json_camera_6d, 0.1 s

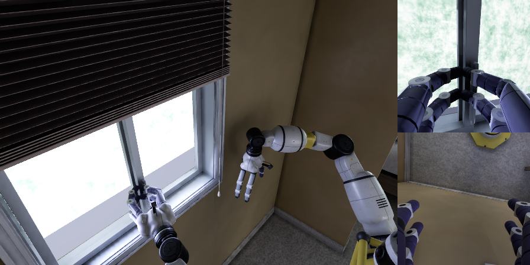R 310 311 1495, 3 84 54, -53 47 -71, 202, tips 29 -117 235, 29 116 235, -29 116 235, -29 -116 235. L -259 271 1102, -52 -45 73, 85 -29 43, 0, tips 29 8 234, 29 -13 235, -29 -16 235, -29 4 231. Camera 2170, -2 -84 -54
{"right": {"position": [0.310, 0.311, 1.495], "rotation": [0.847, 0.267, -0.460, -0.531, 0.465, -0.708], "gripper": 0.202, "thumb": [0.029, -0.117, 0.235], "index": [0.029, 0.116, 0.235], "middle": [-0.029, 0.116, 0.235], "ring": [-0.029, -0.116, 0.235]}, "left": {"position": [-0.259, 0.271, 1.102], "rotation": [-0.024, -0.845, -0.534, 0.855, -0.294, 0.428], "gripper": 0.000, "thumb": [0.029, 0.008, 0.234], "index": [0.029, -0.013, 0.235], "middle": [-0.029, -0.016, 0.235], "ring": [-0.029, 0.004, 0.231]}}

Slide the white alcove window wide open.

{"right": {"position": [0.311, 0.311, 1.497], "rotation": [0.847, 0.266, -0.460, -0.531, 0.464, -0.709], "gripper": 0.202, "thumb": [0.029, -0.117, 0.235], "index": [0.029, 0.116, 0.235], "middle": [-0.029, 0.116, 0.235], "ring": [-0.029, -0.116, 0.235]}, "left": {"position": [-0.217, 0.246, 1.138], "rotation": [-0.024, -0.845, -0.534, 0.878, -0.273, 0.392], "gripper": 0.000, "thumb": [0.029, -0.002, 0.229], "index": [0.029, 0.007, 0.226], "middle": [-0.029, 0.005, 0.226], "ring": [-0.029, -0.004, 0.227]}}
